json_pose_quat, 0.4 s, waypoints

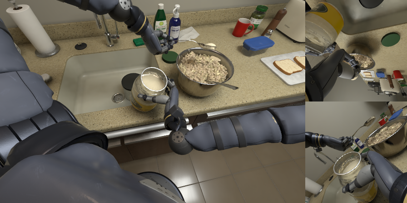R 386 221 1051, 14 98 -15, 99 -13 8, 96, tips 24 -17 121, 22 105 125, 6 106 125, -12 107 122, -27 97 106. L 558 253 1131, 86 -47 -20, 33 23 92, 0, tips 16 -39 124, 22 -51 125, 6 -50 125, -10 -43 56, -22 -42 51. Camera 109 40 1426, 48 32 -82, 55 -83 0
{"right": {"position": [0.386, 0.221, 1.051], "rotation": [0.407, -0.554, -0.520, -0.507], "gripper": 0.096, "thumb": [0.024, -0.017, 0.121], "index": [0.022, 0.105, 0.125], "middle": [0.006, 0.106, 0.125], "ring": [-0.012, 0.107, 0.122], "little": [-0.027, 0.097, 0.106]}, "left": {"position": [0.558, 0.253, 1.131], "rotation": [0.595, 0.580, 0.511, 0.220], "gripper": 0.000, "thumb": [0.016, -0.039, 0.124], "index": [0.022, -0.051, 0.125], "middle": [0.006, -0.050, 0.125], "ring": [-0.010, -0.043, 0.056], "little": [-0.022, -0.042, 0.051]}}

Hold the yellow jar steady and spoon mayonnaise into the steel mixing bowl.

{"right": {"position": [0.388, 0.219, 1.047], "rotation": [0.403, -0.557, -0.521, -0.505], "gripper": 0.092, "thumb": [0.016, -0.003, 0.124], "index": [0.021, 0.096, 0.127], "middle": [0.004, 0.098, 0.126], "ring": [-0.012, 0.106, 0.122], "little": [-0.028, 0.098, 0.106]}, "left": {"position": [0.559, 0.253, 1.131], "thumb": [0.019, -0.075, 0.104], "index": [0.019, -0.035, 0.117], "middle": [0.004, -0.033, 0.114], "ring": [-0.011, -0.042, 0.056], "little": [-0.021, -0.042, 0.051]}}
